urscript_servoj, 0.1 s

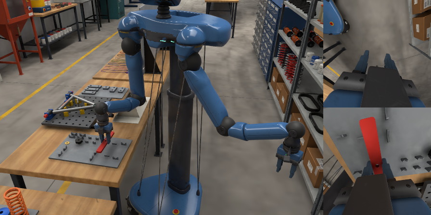R joints -6 -11 120 0 -109 -24, 357 -183 65, 0 0 -100, 50 -86 0, 30. L joints 95 32 83 0 -114 85, 37 746 172, 0 1 -100, 0 100 1, 47. Torso joints 718. Base. Camera 1098 996 1028, -63 -61 -48, -68 73 -2
servoj([-0.1119, -0.1934, 2.1002, 0.0055, -1.9059, -0.4145]) # right
rq_move(175) # right
servoj([1.6505, 0.5636, 1.4433, -0.0018, -1.9928, 1.4866]) # left
rq_move(127) # left
set_torso([0.718])
set_base([0.000, 0.000, 0.0000])

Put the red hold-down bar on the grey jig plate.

servoj([0.0688, -0.1733, 2.1230, 0.0009, -1.9500, -0.5971]) # right
rq_move(205) # right
set_base([0.000, 0.000, -0.0003])
